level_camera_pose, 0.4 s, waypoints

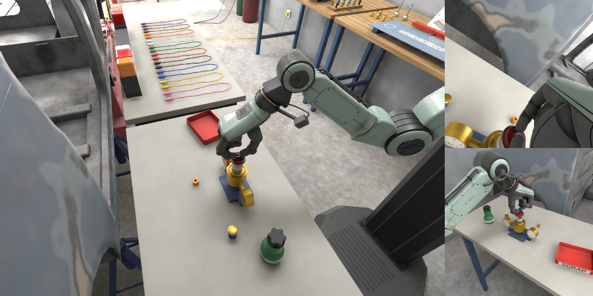R 40 497 436, 0 100 0, -98 0 -18, 0, tips 22 40 129, 25 66 131, 8 52 77, -14 50 70. Camera 642, 0 73 69, 100 0 0
R510624359500600500402500482000t500500500i500500500m500500500r500500500

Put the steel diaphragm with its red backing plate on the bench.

R510623359500600500402500482000t500508496i501493496m500501499r500503498
